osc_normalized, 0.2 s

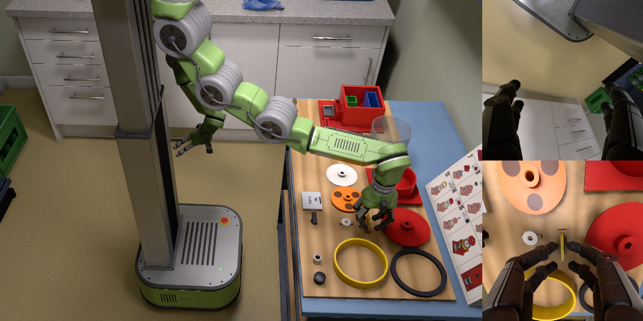R 606 -363 907, 0 0 -100, 100 2 0, 16, tips 18 -16 146, 18 16 147, -18 17 147, -18 -16 146. L -3 256 591, -44 24 -87, -80 -55 25, 126, tips 18 74 147, 18 -74 147, -18 -74 147, -18 74 147. Base. Camera 256 -1187 1939, -2 71 -70, 100 4 1

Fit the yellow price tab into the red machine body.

[0.000, 0.000, 0.000, 0.000, 0.000, 0.000, 0.82, 0.000, 0.020, -0.003, 0.000, -0.026, -0.003, 0.000, -0.033, -0.001, 0.000, 0.024, -0.003, 0.000, 0.000, 0.000, 0.000, 0.000, 0.000, -1.00, 0.000, 0.000, 0.000, 0.000, 0.000, 0.000, 0.000, 0.000, 0.000, 0.000, 0.000, 0.000, 0.000, 0.000, 0.000]
